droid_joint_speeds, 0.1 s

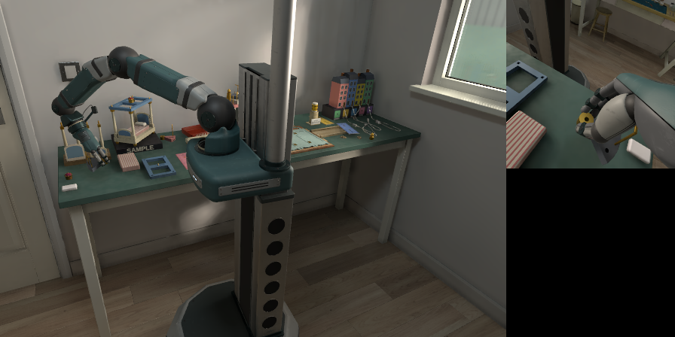R joints 43 63 64 85 -134, 411 -373 890, -35 -27 -90, -19 96 -21, 17, tips 15 29 124, 22 59 126, 4 62 125. Torso joints 672. Base. Camera 329 975 1479, -33 -83 -45, -93 36 3

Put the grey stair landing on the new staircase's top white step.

[0.09, -0.26, 0.35, -0.33, 0.57, 0.98, 0.000, 0.000, 0.000, 0.000, 0.000, 0.000, 0.000, 0.000, 0.000, 0.000, 0.000, 0.000, 0.00]
